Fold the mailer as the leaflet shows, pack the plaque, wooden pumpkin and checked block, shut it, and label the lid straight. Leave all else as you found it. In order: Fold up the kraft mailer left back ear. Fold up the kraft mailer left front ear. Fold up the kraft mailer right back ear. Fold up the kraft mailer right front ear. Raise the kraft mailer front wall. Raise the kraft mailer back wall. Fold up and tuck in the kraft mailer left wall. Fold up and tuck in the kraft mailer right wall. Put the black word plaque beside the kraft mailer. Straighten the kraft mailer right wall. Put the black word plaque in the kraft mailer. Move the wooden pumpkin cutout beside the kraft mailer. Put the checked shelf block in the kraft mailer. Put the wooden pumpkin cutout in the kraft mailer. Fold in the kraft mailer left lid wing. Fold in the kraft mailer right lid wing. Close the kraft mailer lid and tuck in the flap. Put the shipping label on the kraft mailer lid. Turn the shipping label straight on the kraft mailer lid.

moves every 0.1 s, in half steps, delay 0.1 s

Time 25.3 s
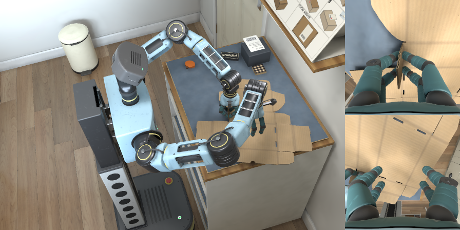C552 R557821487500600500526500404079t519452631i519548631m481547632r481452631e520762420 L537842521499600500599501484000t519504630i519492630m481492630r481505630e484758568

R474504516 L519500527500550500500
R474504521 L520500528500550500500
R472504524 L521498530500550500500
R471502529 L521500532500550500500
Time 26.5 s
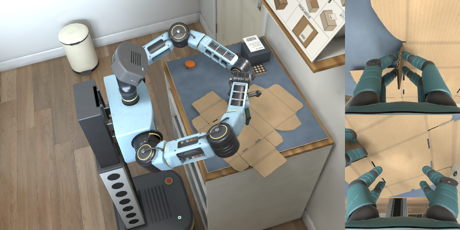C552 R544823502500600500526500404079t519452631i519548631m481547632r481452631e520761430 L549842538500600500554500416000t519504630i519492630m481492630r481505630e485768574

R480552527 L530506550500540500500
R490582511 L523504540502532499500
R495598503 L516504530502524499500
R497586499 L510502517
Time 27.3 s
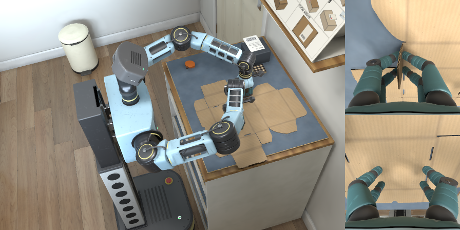C552 R540840508500600500526500404079t519452631i519548631m481547632r481452631e522768436 L556844549500600500527500404000t519504630i519492630m481492630r481505630e486773575

hold
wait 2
R499478503 Lt500491496i500516492m500516492r500485492
R500466504499498498500 Lt500499500i500499500m500501500r500501500
R500482504 Lt500502500i500498500m500498500r500502500
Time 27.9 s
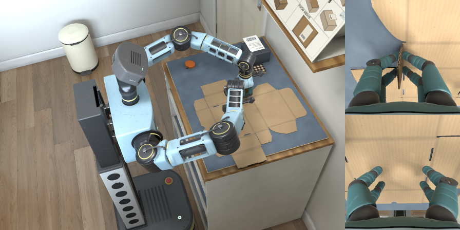C552 R540840508500600500526500404079t519452631i519548631m481547632r481452631e522768435 L556844549500600500527500404000t519505630i519492630m481492630r481505630e486773575

R499512503 L497494499t500504500i500496500m500496500r500504500
R498524501 L497472499t500512500i500490500m500490500r500511500
L496444500t500523500i500477500m500476500r500524500e496472495
L486410502t500527501i500468500m500468500r500533500
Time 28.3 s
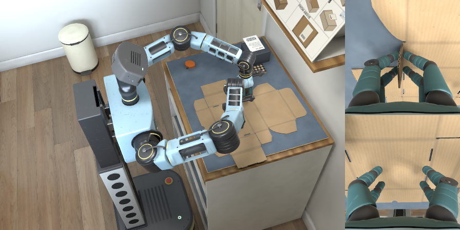C552 R541840509501600499527499404079t519452631i519548631m481547632r481452631e522768436 L556843549500600500526500404007t519510630i519487631m481487631r481510631e486772575

L467394509502500499500t500536501i500462500m500462500r500538500
L432418520504500500500t500536501i500468501m500468501r500535501
L397456535507500501500t500529499m500478500
L373490544508498503500i500485499m500485499r500517499
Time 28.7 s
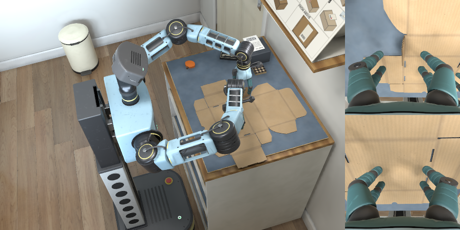C552 R541841509501600500527499404079t519452631i519548631m481547632r481452631e522768436 L552828550500600501526501404086t519550633i519449632m481449632r481549632e481764578

L361508547509498505500e411472583
L358514546509500505500
L357518544509500505500
L356518545509500505500
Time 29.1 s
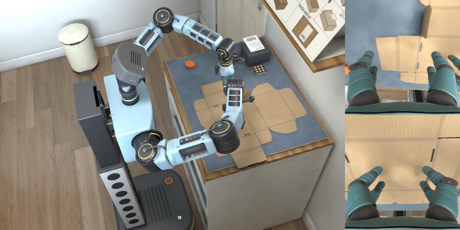C552 R540841509501600500527499404079t519452631i519548631m481547632r481452631e522768436 L532828557500600506527506404112t519566631i519434631m481435631r481565631e467758592

L357520544509498505500e400526570
L359524543509498505500e400546569
L369530541509498505500e405564562
L402540530
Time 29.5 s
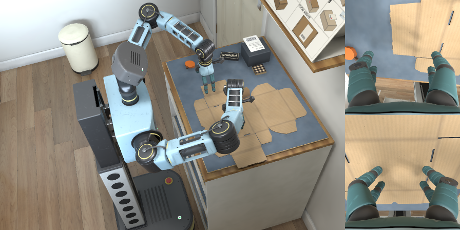C552 R540841509501600500527499404079t519452631i519548631m481547632r481452631e522768436 L509831564499599510527510404112t519566631i519434631m481434631r481566631e450761604

L440546517504500505500
L472538506
hold
hold
